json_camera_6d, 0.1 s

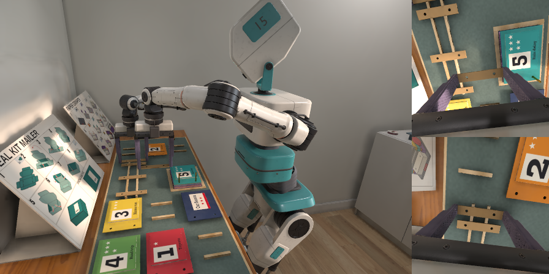R -327 99 1083, -3 94 35, 97 -6 24, 105. L -191 102 902, -5 94 34, 97 -4 24, 105. Base. Camera 505, 3 -94 -35
{"right": {"position": [-0.327, 0.099, 1.083], "rotation": [-0.242, -0.344, 0.907, 0.970, -0.055, 0.237], "gripper": 0.105}, "left": {"position": [-0.191, 0.102, 0.902], "rotation": [-0.241, -0.343, 0.908, 0.969, -0.039, 0.243], "gripper": 0.105}, "base": [0.000, 0.000, 0.000]}

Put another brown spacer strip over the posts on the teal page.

{"right": {"position": [-0.327, 0.099, 1.083], "rotation": [-0.242, -0.344, 0.907, 0.970, -0.054, 0.238], "gripper": 0.099}, "left": {"position": [-0.146, 0.094, 0.931], "rotation": [-0.241, -0.345, 0.907, 0.970, -0.050, 0.238], "gripper": 0.099}, "base": [0.000, 0.000, 0.000]}
